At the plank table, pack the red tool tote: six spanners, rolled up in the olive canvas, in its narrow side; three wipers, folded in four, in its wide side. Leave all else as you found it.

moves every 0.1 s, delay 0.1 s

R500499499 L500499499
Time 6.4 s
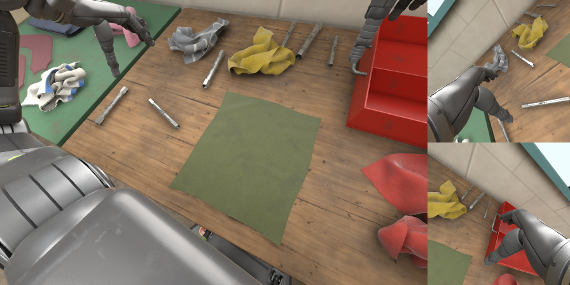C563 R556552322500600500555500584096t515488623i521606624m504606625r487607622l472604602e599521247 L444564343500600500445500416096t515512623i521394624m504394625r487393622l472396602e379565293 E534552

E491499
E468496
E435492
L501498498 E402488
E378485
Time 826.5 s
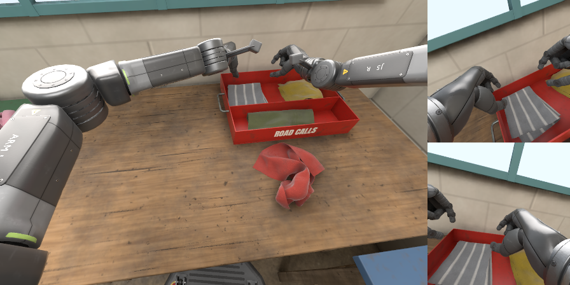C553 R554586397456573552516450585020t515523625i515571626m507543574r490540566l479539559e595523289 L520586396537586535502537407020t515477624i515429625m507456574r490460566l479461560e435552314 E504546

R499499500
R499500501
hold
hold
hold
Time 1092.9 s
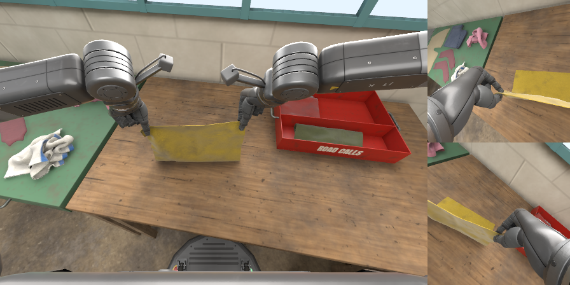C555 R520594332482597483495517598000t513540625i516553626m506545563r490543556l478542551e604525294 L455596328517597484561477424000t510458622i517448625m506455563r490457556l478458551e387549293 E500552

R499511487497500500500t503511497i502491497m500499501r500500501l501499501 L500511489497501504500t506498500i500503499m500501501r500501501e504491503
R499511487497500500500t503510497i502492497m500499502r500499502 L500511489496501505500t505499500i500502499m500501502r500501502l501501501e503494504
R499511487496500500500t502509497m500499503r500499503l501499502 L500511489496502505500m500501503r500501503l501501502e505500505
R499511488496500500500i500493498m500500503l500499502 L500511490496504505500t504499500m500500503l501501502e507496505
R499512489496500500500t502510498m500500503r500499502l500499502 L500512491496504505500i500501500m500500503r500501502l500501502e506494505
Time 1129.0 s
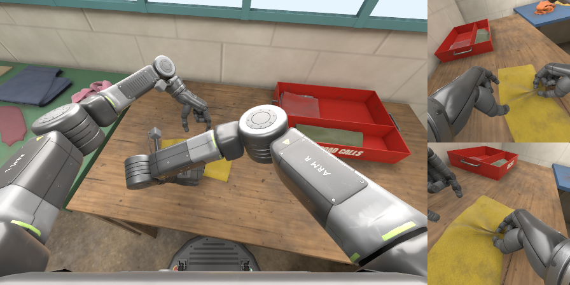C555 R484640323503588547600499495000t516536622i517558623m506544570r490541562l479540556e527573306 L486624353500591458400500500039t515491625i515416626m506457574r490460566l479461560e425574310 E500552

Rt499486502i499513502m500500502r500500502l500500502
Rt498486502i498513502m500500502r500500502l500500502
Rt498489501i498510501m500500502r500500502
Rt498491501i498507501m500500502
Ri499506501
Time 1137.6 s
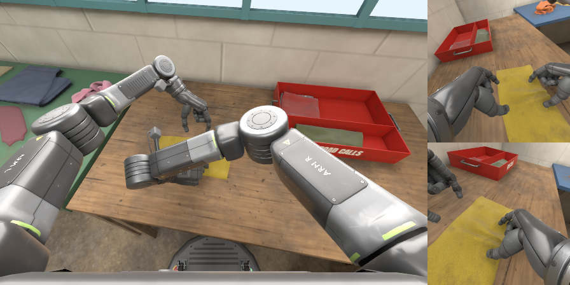C555 R484639323503588547600500495044t517506626i516586627m506544571r490540564l479539557e528574307 L486624353500591458400500500039t515491625i515416626m506457574r490460566l479461560e425574310 E500552

Ri499500499m500500497
Rt498500499i499501499m500500497r500500497l500500498
R501501499t498499499i499502499m500500499r500500499
R500499499t498495500i499505500m500500502r500500502l500500502
R499496499499500501500t498494500i499506500m500500506l500500503
R498493499500500502500t499494500i500506500m500500506r500500502l500500503
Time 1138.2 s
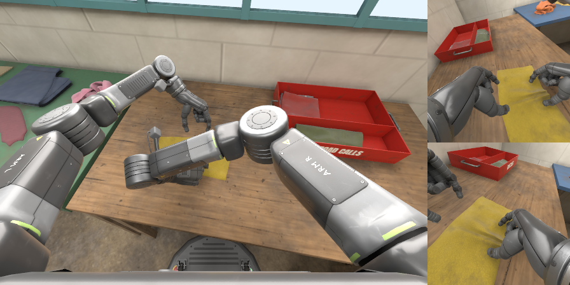C555 R483639323503588547600500495045t516506625i515588626m506544569r490540562l479540556e528574306 L486624353500591458400500500039t515491625i515416626m506457574r490460566l479461560e425574310 E500552

R498492499t500500499i500501500r500500504l500499503
R498493499500500501500t500509500i500491500m500500499r500500502l501500501
R498495499t500500499i500500499m500500501r500500502l500500502
R498498499t500501500i500498499m500500501r500500501l500500501
R498499499t500501500
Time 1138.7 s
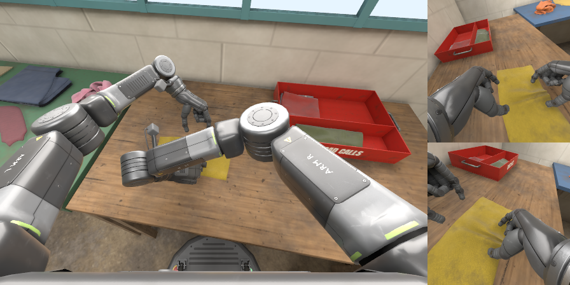C555 R482636323501589546600502495045t515506624i515588625m506543574r490540565l479539559e528572307 L486624353500591458400500500039t515491625i515416626m506457574r490460566l479461560e424574310 E500552

R499499499500500501500t500510500i500491500m500500499r500500499l501500499
R499499499t500504500i500495500m499500500r500500501l501500500
R499499500t500499500i500499500m499500500r500500501
Rt500504500i500494500m500500499r500501500
R499499499t500501500i500497500m501500500
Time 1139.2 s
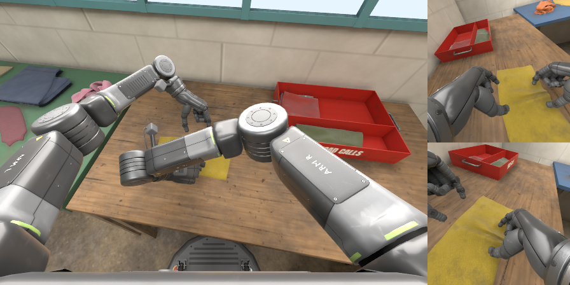C555 R481636323500589546600502495038t515510624i515583625m506543574r490540566l479539559e527572307 L486624353500591458400500500039t515491625i515416626m506457574r490460566l479461560e424574310 E500552

R499499499501500501500t500504500i500495500
R499499499t500504500i500497500m500500501
R499499499i500495500r500499501
R499499499t500504500
R499500499t500504500i500497500
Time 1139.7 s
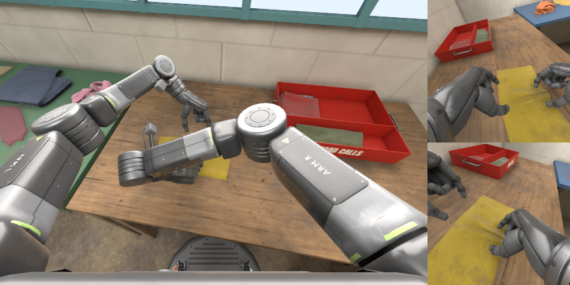C555 R480636323500588547600503495028t515516624i515575625m506543574r490540566l479539560e526572306 L486624353500591458400500500039t515491625i515416626m506457574r490460566l479461560e424574310 E500552

R500502500t500504500i500498500
R500504500i500496500r500500499e501507498
R501505499t501510498i501489498m500500497r500500498l500500498e502509498
R501505499t500501500i500501500m500501500r500501500l499500500e502508498
R501504499t500498500m500500501l500500501
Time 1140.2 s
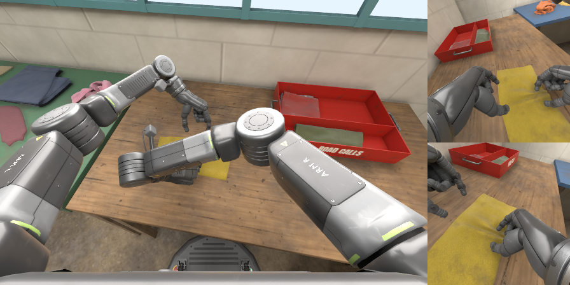C555 R479638323500588547600503495016t516524624i516567624m506543573r490540565l479539559e526574305 L486624353500591458400500500039t515491625i515416626m506457574r490460566l479461560e425574310 E500552

R501503499t499493501i499509501l500500501
Ri499507500
Rt500497500i499508501
Ri498509501
hold
Ri498509501
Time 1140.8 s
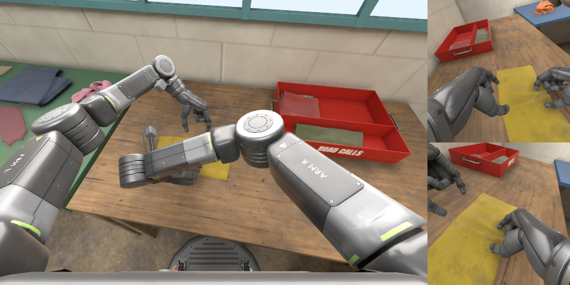C555 R479639323500588547600503495026t515518624i516573625m506543575r490541566l479539560e526575305 L486624353500591458400500500039t515491625i515416626m506457574r490460566l479461560e425574310 E500552

Rt500497500i498511500
Ri498512500
Ri498511500
hold
Rt500497500i499510500
Rt500497500
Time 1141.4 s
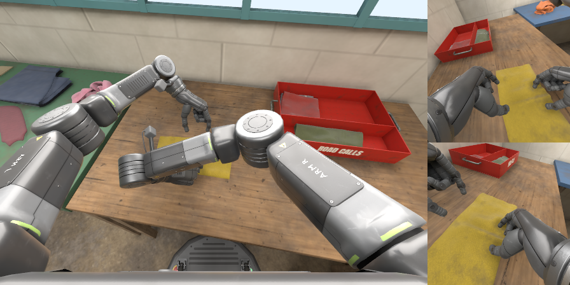C555 R479639323500588547600502495032t515515624i515581625m506543575r490541566l479539560e526575305 L486624353500591458400500500039t515491625i515416626m506457574r490460566l479461560e425574310 E500552

hold
hold
Rt500496500i498506500
hold
Rt500495500i498508499
Ri499506499
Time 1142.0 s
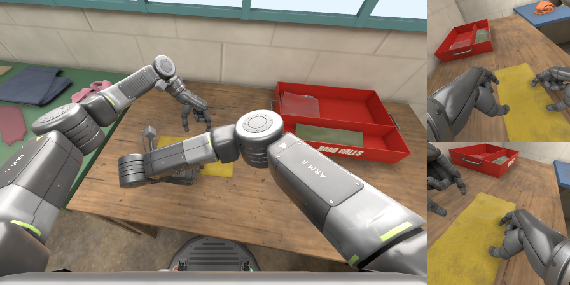C555 R479639323500588547600502495041t515510624i515589626m506543575r490541566l479539560e526575305 L486624353500591458400500500039t515491625i515416626m506457574r490460566l479461560e425574310 E500552

Rt500495500i499508499
Ri499505499
Rt500494500i499506499
Rt500496500
Ri499503500
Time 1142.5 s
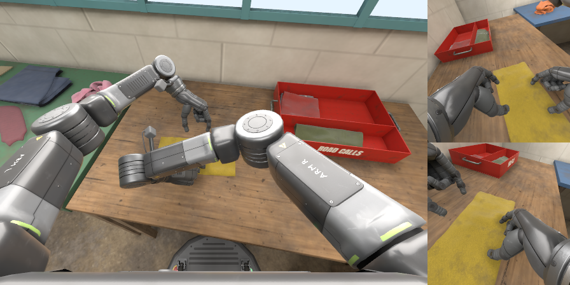C555 R479639323500588547600502495051t515504624i515596625m506543575r490541566l479539560e526576305 L486624353500591458400500500039t515491625i515416626m506457574r490460566l479461560e425574310 E500552

Ri499501500
Rt500497500i499502500
hold
Rt500495500i499504500
hold
Ri499502500
Ri499500500
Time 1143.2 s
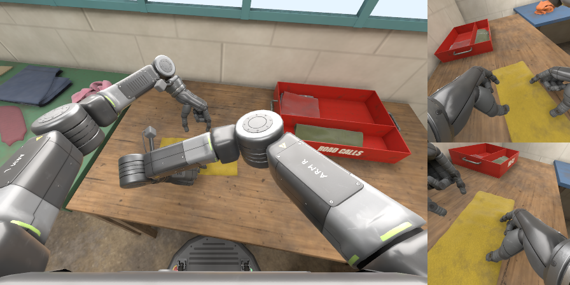C555 R479639323500588547600502495062t515496624i515601625m506543575r490541566l479539560e526576305 L486624353500591458400500500039t515491625i515416626m506457574r490460566l479461560e425574310 E500552

Rt500498500i499501500
Ri499500500
Rt500499500
hold
hold
Ri498499500
hold
Ri499498500
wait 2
R500499499i499497501
R500497499
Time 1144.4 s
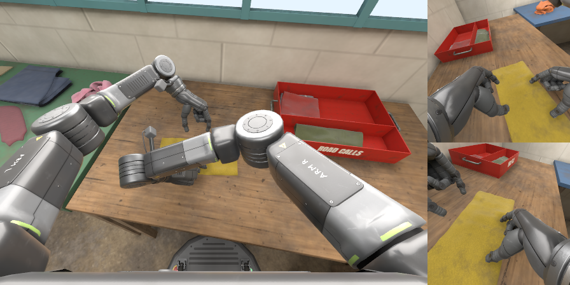C555 R479639323501588547600502495063t515494624i515601625m506543575r490541566l479539560e525576305 L486624353500591458400500500039t515491625i515416626m506457574r490460566l479461560e425574310 E500552

R501495499i499496501
R502493500t500502500e501492503
R502492500t501507501i501495501m500500499r500500499e500490503
R501492499t500515502i501488502m500500497r500500497l501500497e500492502
R502495499t500500499i501502499m500501500r500499500l501500500
